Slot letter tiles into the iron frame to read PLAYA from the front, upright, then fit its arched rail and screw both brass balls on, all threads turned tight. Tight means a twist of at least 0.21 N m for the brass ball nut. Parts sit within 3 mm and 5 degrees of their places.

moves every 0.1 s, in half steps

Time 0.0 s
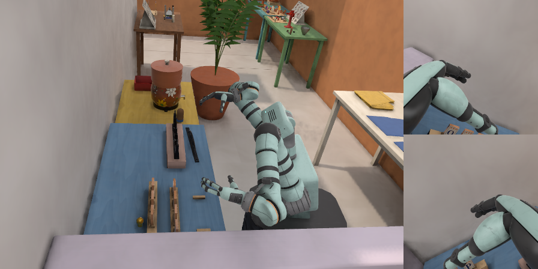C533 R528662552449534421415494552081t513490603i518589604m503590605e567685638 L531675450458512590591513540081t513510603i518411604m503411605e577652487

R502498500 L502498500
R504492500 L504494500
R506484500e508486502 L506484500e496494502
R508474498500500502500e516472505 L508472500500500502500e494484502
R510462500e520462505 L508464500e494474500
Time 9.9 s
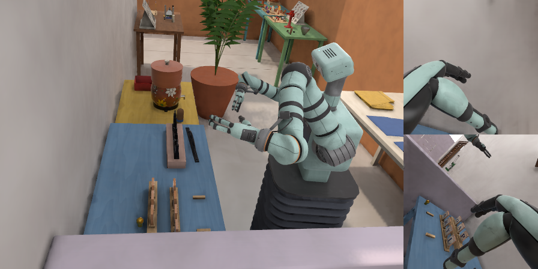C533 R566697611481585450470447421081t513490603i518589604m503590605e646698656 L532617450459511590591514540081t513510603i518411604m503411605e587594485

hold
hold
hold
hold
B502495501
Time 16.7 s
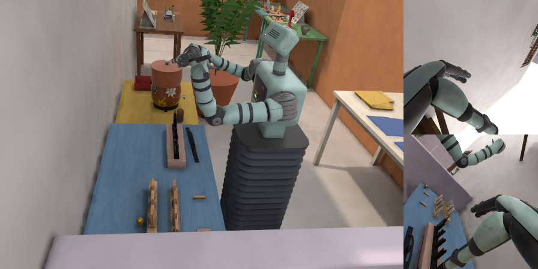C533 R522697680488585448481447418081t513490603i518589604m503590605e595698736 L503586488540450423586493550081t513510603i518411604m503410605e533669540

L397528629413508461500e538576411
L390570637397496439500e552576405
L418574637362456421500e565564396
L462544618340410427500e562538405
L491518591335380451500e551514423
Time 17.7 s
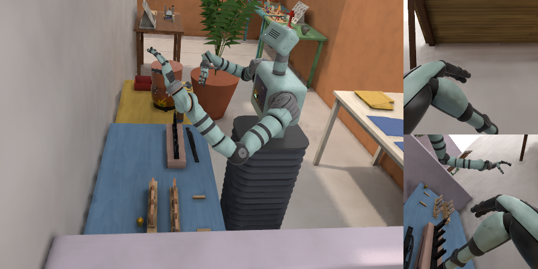C533 R522697681488585448481447418081t513490603i518589604m503590605e595698736 L465615536415490552504597525081t513510603i518411604m503410605e557687503

L444642442424456447500e529504473
L454664443452476434500e526508480
L467680449478490425500e522512488
L484688460498496418500e519516493
L504684470511498418500e516518496
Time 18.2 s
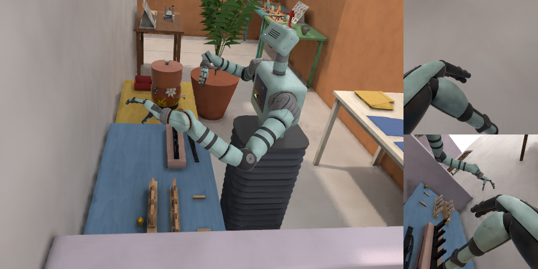C533 R522697680488585448481447417081t513490603i518589604m503590605e595698736 L453665522426561528562578493081t513510603i518411604m503410605e564691499

L522672479518496422500e513516498
L533656486523494427500e513516499
L541634489522494436500e510512501
L544610492518494443500e508510500
L541590493516492452500e506508502
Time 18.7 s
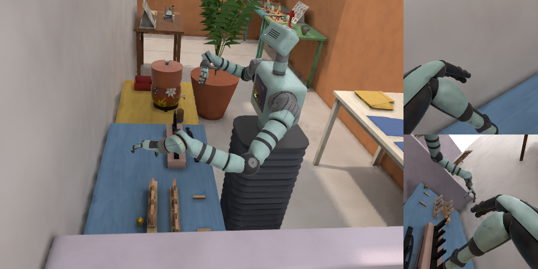C533 R522697680488585448481447417081t513490603i518589604m503590605e595698736 L464708519475587542597524508081t513510603i518411604m503410605e568696498

L537570496511494462500e506508502
L530548498508496473500
L521530498505496483500
L511512497503498490500
L504502499
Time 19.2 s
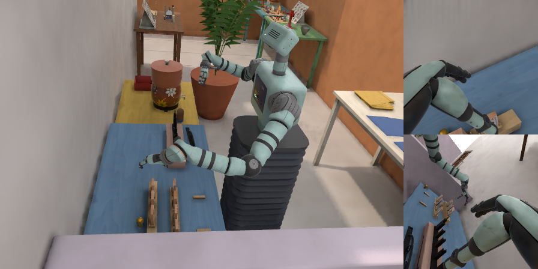C533 R522697680488585448481447417081t513490603i518589604m503590605e595698736 L471721518493587548599500513081t513510603i518411604m503410605e569697498

hold
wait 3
L502496499
L504494499
L504494499
hold
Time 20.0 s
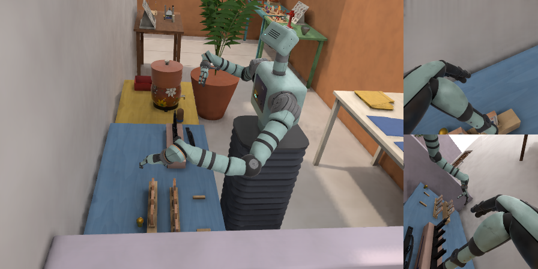C533 R522697680488585448481447417081t513490603i518589604m503590605e595698736 L471721518494587548599500513081t513510603i518411604m503410605e569697498

hold
Lt500496501i500504501m500505500
Lt500490501i500510501m500510500
Lt500489501i500512501m500512500
Lt500487500i500512500m500512500
Lt500489500i500511500m500512500
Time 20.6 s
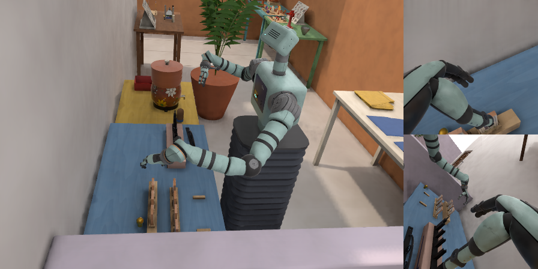C533 R522697680488585448481447417081t513490603i518589604m503590605e595698736 L471721518494587548599500513059t513497605i518426606m504424605e569697498

Lt500489500i500511500m500512500
Lt500488500i500511500m500512500
Lt500493500i500503500m500501500
Lt500501500i500501500m500501500
Lt500498500i500503500m500503500
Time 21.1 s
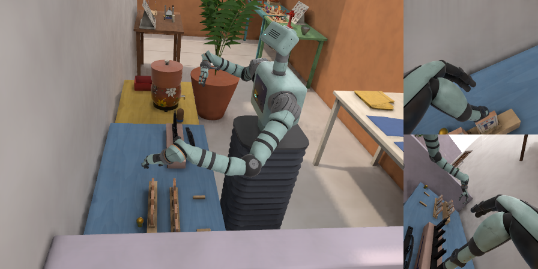C533 R522697680488585448481447417081t513490603i518589604m503590605e595698736 L471721518494587548599500513040t513487605i518435606m504434605e569697498

Lt500493499i500507499m500504499
Lt500499500i500502500m500501500
Lt500497500i500502500m500501500
Lt500501500i500499500
L502504501
L502518501i500499500m500501500
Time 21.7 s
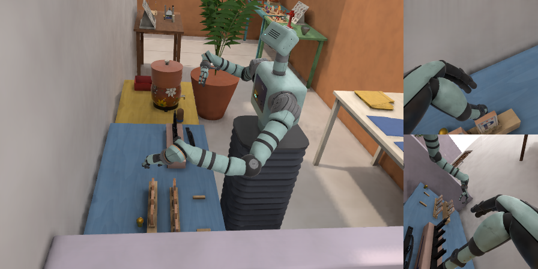C533 R522697680488585448481447417081t513490603i518589604m503590605e595698736 L471721518494587548599500513032t513483604i518439605m504438605e569697498

L502532499
L502540499
L502542501
L502540499
L502528501
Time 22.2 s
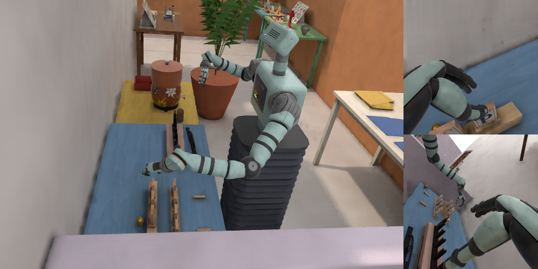C533 R522697680488585448481447417081t513490603i518589604m503590605e595698736 L471733518494587549599500513032t513483604i518439605m504438605e570702501

L502512501
hold
hold
L502512501
L499530502498502499500
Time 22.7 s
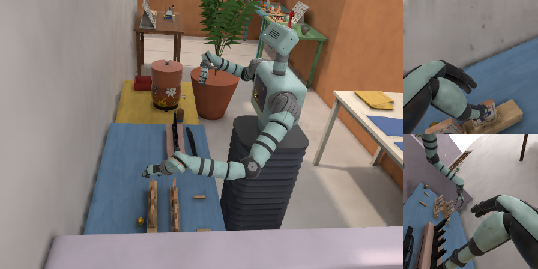C533 R522697680488585448481447417081t513490603i518589604m503590605e595698736 L471736518494587548599500513032t513483604i518439605m504438605e570703502

L498540501
L498542501
L499536502
L502528501
L502514499
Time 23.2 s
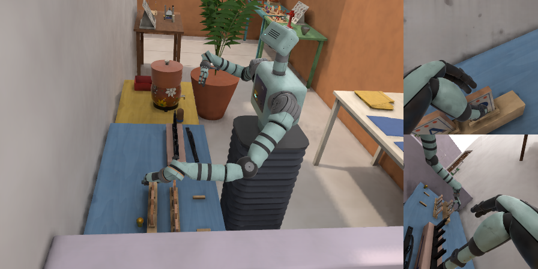C533 R522697680488585448481447417081t513490603i518589604m503590605e595698736 L470747519495588548599500512032t513483604i518439605m504438605e569706506

hold
hold
Lt500498500i500503500m500503500
Lt500495500i500505500m500505500
Li500505500
Lt500496500i500505500m500505500
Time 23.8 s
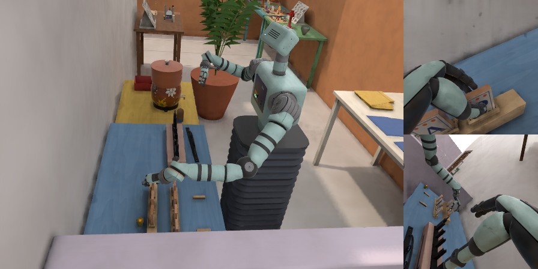C533 R522697680488585448481447417081t513490603i518589604m503590605e595698736 L470748519494588548599500512025t513480604i518443605m504442605e569706506

Lt500496500i500505500m500505500
Lt500496500i500505500m500505500
Lt500496500i500505500m500505500
Lt499496500i500505500m500505500
Lt499496500i500506500m500505500
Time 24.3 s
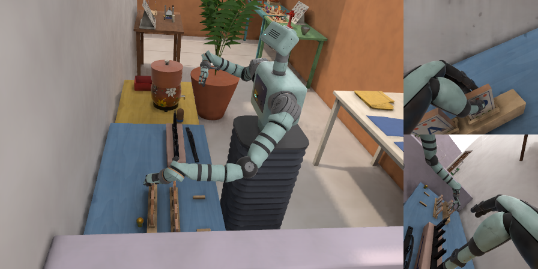C533 R522697680488585448481447417081t513490603i518589604m503590605e595698736 L470748519494588548599500512012t513475604i518450606m504450605e569706506

Lt500496500i500506500m500505500
Lt500499500i500506500m500505500
Lt500496499i500503499m500501499
Lt501490497i499505497m500501498
Lt502484495i499507496m500502498
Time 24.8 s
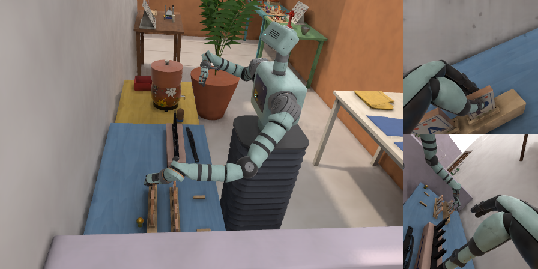C533 R522697680488585448481447417081t513490603i518589604m503590605e595698736 L470748519494588548599500512008t512474605i518454606m504453605e569706506

L502494501m500503498
L502474501i500509496m500505498
L502448499i500510496
L502418499
L504398501
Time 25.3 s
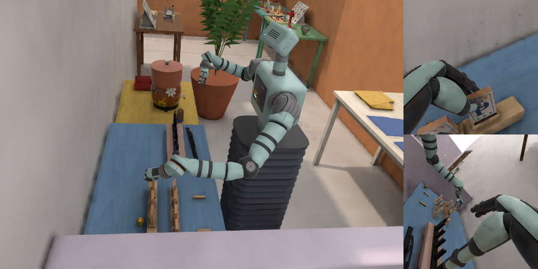C533 R522697680488585448481447417081t513490603i518589604m503590605e595698736 L470737519494588547599500512006t513472604i518454605m503453605e569703503

L506394510
L508402523500502500500
L518432555
L527466587e503510505
L530486600
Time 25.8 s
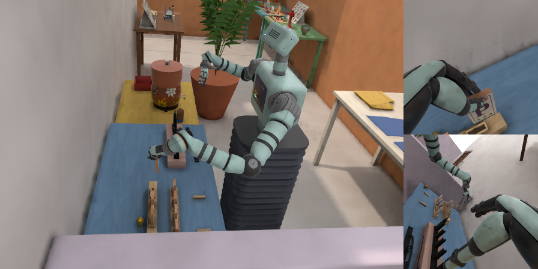C533 R522697680488585448481447417081t513490603i518589604m503590605e595698736 L474717531494588547599500512006t513472604i519454605m503453605e569698499

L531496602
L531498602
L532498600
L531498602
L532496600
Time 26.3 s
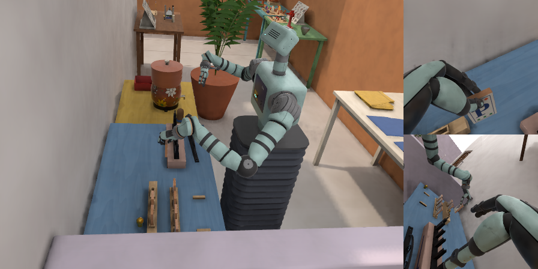C533 R522697680488585448481447417081t513490603i518589604m503590605e595698736 L481717560494588547599500512006t513472604i519454605m503453605e567703505

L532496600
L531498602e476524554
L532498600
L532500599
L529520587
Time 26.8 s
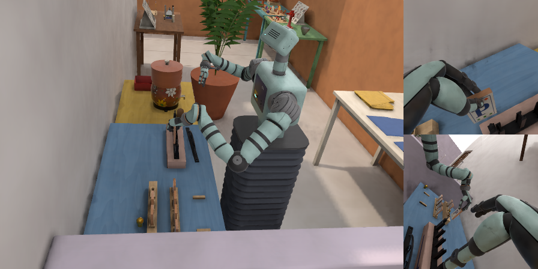C533 R522697681488585448481447417081t513490603i518589604m503590605e595698736 L489717589494588547599500512006t513472604i519454605m503453605e561709519

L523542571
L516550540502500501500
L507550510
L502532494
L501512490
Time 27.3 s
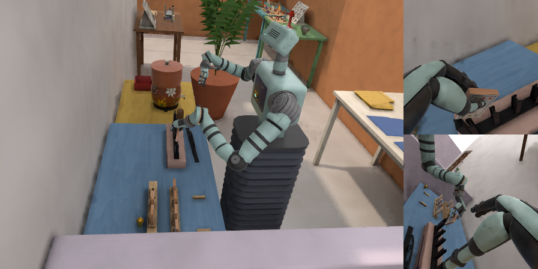C533 R522697681488585448481447418081t513490603i518589604m503590605e595698736 L492728600494588548599500512007t514472605i519454605m503452605e563715526

hold
Lt499486495i498508497
L501500488
L504498466504498499500
L507494440511494497500
